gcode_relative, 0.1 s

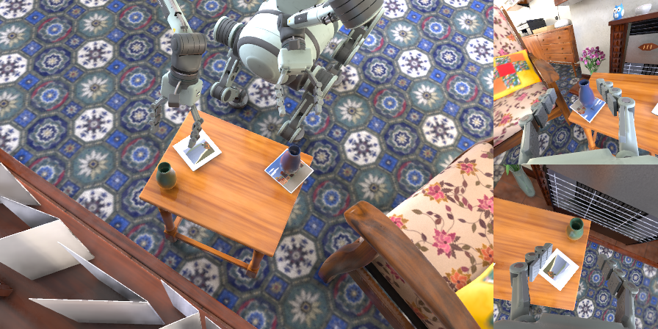R 717 -2 600, 45 9 -89, 18 -98 0, 90. L 479 226 626, 76 61 -25, 63 -78 0, 81. Camera 1122 404 1565, -41 -19 -89, -55 83 7

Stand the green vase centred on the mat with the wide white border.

T1 G91 G1 X0.3 Y0.4 Z-0.1
T2 G91 G1 X0.4 Y-0.1 Z0.2
